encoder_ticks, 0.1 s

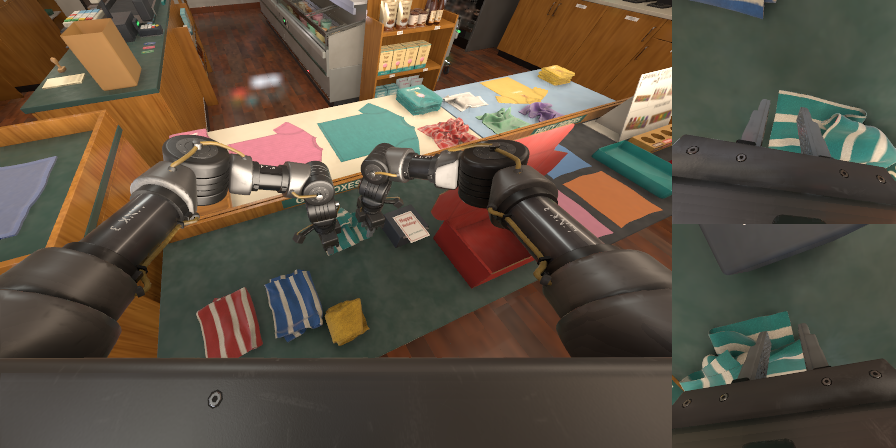R joints 79 8 -106 67 -69 -4 40, 568 -110 855, 0 0 -100, -94 -34 0, 35. L joints 80 3 -111 81 -64 -8 98, 501 25 855, 3 -6 -100, 94 34 0, 35. Torso joints 823. Base. Head 0 54. Camera 123 0 1509, 58 0 -81, 0 -100 0
2942,2143,838,2809,1262,2006,2502,35,2957,2083,788,2973,1324,1962,3163,35,823,0,0,2048,2048,2667

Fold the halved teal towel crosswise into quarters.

2926,2128,828,2768,1278,2010,2480,30,2941,2070,778,2931,1333,1970,3138,30,823,0,0,2048,2047,2667
